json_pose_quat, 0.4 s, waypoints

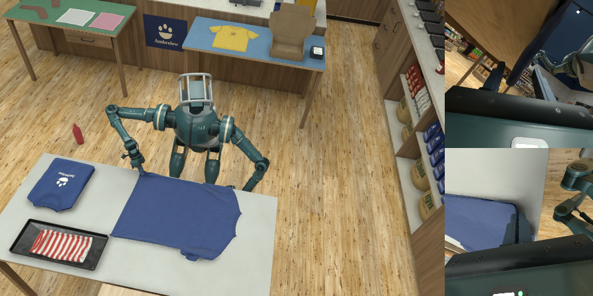R 353 -263 830, 27 36 -89, -94 -11 -32, 3. L 303 233 715, 38 -79 48, -87 -14 46, 51. Base. Camera 1581 363 2618, -66 -7 -75, -19 98 7
{"right": {"position": [0.353, -0.263, 0.830], "rotation": [0.230, -0.744, 0.627, 0.016], "gripper": 0.003}, "left": {"position": [0.303, 0.233, 0.715], "rotation": [0.639, 0.491, -0.143, 0.574], "gripper": 0.051}, "base": [0.000, 0.000, 0.000]}

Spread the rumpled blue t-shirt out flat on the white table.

{"right": {"position": [0.352, -0.263, 0.831], "rotation": [0.229, -0.746, 0.626, 0.017], "gripper": 0.005}, "left": {"position": [0.302, 0.233, 0.715], "rotation": [0.638, 0.494, -0.142, 0.573], "gripper": 0.015}}
